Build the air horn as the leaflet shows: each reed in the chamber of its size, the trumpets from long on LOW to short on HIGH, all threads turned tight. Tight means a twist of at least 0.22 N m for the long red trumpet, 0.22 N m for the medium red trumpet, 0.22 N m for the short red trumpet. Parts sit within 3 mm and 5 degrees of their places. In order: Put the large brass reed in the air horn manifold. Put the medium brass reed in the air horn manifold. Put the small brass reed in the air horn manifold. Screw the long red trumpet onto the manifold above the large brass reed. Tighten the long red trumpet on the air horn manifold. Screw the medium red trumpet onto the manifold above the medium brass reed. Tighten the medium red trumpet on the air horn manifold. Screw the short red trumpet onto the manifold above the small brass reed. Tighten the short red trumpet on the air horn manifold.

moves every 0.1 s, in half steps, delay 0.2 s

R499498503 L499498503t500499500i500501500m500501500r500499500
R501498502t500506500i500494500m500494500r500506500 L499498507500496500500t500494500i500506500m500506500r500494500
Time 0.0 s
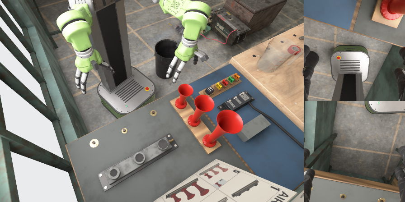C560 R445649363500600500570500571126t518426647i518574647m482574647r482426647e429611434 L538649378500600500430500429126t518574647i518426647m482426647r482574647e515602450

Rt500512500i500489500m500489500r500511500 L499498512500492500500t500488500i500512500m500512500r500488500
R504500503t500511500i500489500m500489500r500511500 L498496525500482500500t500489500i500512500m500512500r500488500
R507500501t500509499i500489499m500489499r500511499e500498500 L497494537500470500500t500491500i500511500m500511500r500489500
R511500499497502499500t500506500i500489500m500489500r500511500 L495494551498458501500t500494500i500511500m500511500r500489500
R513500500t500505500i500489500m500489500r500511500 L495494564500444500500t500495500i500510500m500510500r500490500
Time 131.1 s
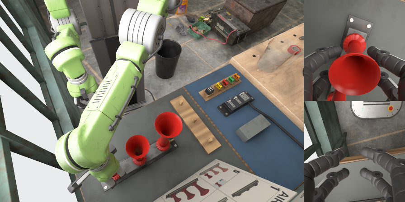C560 R444650335500600500594500535017t518483646i518517646m482516646r482484646e419613403 L469647272500600500425500566036t518526647i518474647m482474647r482526646e496575344

L501498502500396500500
L501498502500396500500
L501496502498396501500
L502496504500396500500
L502498504500396500500
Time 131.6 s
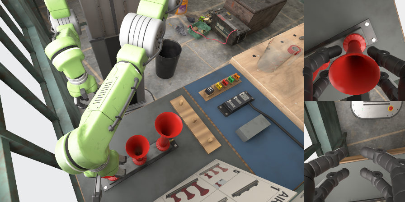C560 R444650335500600500594500535017t518483646i518517646m482516646r482484646e419613403 L469647272500600501402500478036t518526647i518474647m482474647r482526646e496579344

L502498504500396500500
L502498504500396500500
L501496502500396500500
L502496504500396500500
L502496504500396500500
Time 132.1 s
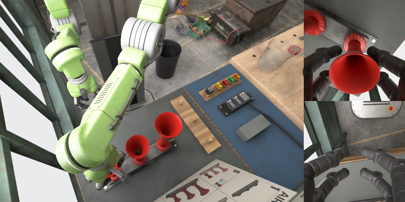C560 R444650335500600500594500535017t518483646i518517646m482516646r482484646e419613403 L469646272500600500462500407036t518526647i518474647m482474647r482526646e496582345

L502498504500396500500
L501496502500394500500
L502498504500394500500
L501496502500396500500
L502496504500396500500
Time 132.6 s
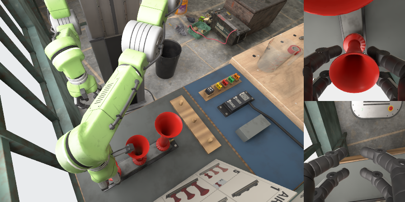C560 R444650335500600500594500535017t518483646i518517646m482516646r482484646e419613403 L469646272500600500555500416036t518526647i518474647m482474647r482526646e496584345

L500496504500396500500
L500498504500396500500
L501496502500396500500
L501496502500396500500t500497500i500503500m500503500r500498501
L502498504500396500500t500491500i500509500m500509500r500493501
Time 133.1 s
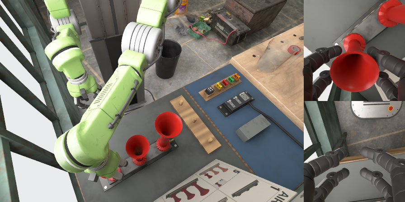C560 R444650335500600500594500535017t518483646i518517646m482516646r482484646e419613403 L469646272500600500600500497036t518526647i518474647m482474647r482526646e496585345

L502498504500402500500t500488500i500512500m500512500r500489500
L502498504500438500500t500488500i500513500m500512500r500487500
L501496502498480501500t500498498i500504498m500503498r500496498
L501496502498520501500t500493495i500511494m500511494r500490495
L501496502500548500500t500487493i500519490m500520490r500482491
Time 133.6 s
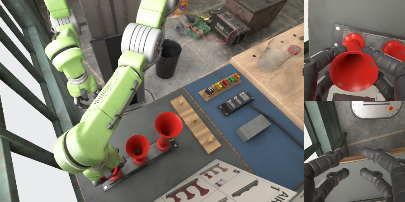C560 R444650335500600500594500535017t518483646i518517646m482516646r482484646e419613403 L469645272500600500575500566019t518518648i518482648m482482648r482518648e496586345

L501494502500576500500t500492496i500513494m500514494r500488494
L501492502500598500500m500512495
L501492502500608500500t500493498i500512495m500513495r500488495
L501492502500608500500t500491497i500514494m500515494r500486494
L501492502500608500500t499489496i500517493m500517493r500483493
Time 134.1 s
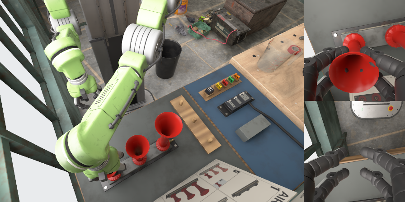C560 R444650335500600500594500535017t518483646i518517646m482516646r482484646e418613403 L469646272500600500599500511015t519516645i518484645m482484645r482516645e496585345

L501492502500610500500i500518492m500518492r500482493
L501492502499610498500
L499492503499610498500r500483493
L500492504499610498500
L500492504500610500500
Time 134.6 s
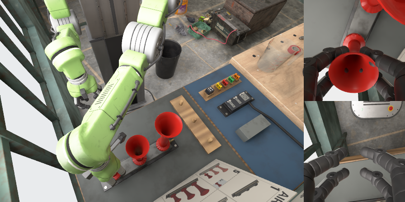C560 R444650335500600500594500535017t518483646i518517646m482516646r482484646e419613403 L469646272500600500563500422014t519515645i518485645m482484645r482515645e496583345

L500492504500610500500
L502492504497608499500
L500492504497608499500
L502492504498610501500
L502492504500610500500
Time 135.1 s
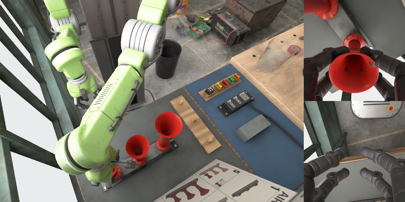C560 R444650335500600500594500535017t518483646i518517646m482516646r482484646e418613403 L469646272500600500468500405014t519515645i518485645m482484645r482515645e496581345

L502492504498610501500
L502492504498608501500
L502492504498610501500
L502492504498610501500
L502492504498608501500t500492497i500513495m500514494r500487495
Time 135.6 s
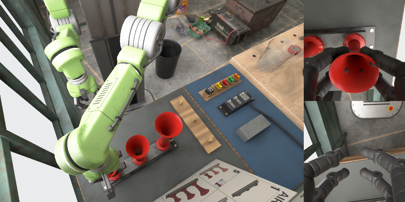C560 R444650335500600500594500535017t518483646i518517646m482516646r482484646e418613403 L469646272500600501403500476014t519515645i518485645m482484645r482516645e496578344

L502492504498608501500t500497499i500505498m500505498r500496498
L502492504498602501500t500501500i500499500m500499500r500501500
L502492504498566501500t500501500i500499500m500499500r500501500
Lt500501500i500499500m500498500r500501500
L504494503501504502500t500502500i500498500m500498500r500502500
